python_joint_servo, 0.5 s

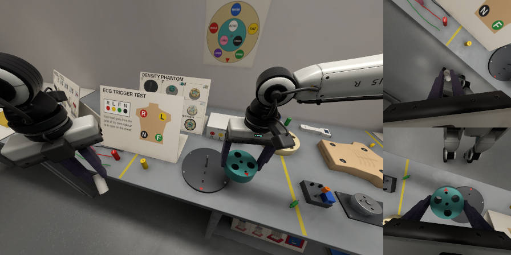R joints 123 38 -119 117 -69 73 76, 388 -158 152, -1 0 -100, 13 99 0, 99. L joints 131 64 -118 130 -70 87 -87, 331 260 187, 0 0 -100, 53 -85 0, 20. Torso joints 396. Base. Head 0 41. Camera 155 0 513, 75 0 -66, 0 -100 0
right.servo_j([2.155, 0.670, -2.085, 2.039, -1.203, 1.276, 1.320])
right.gripper.move(0.099)
left.servo_j([2.294, 1.122, -2.055, 2.268, -1.226, 1.525, -1.520])
left.gripper.move(0.020)
torso.move(0.396)
base.move(0.000, 0.000, 0.000)
head.move(0.000, 0.720)

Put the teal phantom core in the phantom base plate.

right.servo_j([2.046, 0.333, -2.060, 1.648, -1.120, 1.240, 1.577])
right.gripper.move(0.086)
left.servo_j([2.294, 1.123, -2.055, 2.269, -1.224, 1.524, -1.520])
left.gripper.move(0.009)
head.move(-0.002, 0.721)
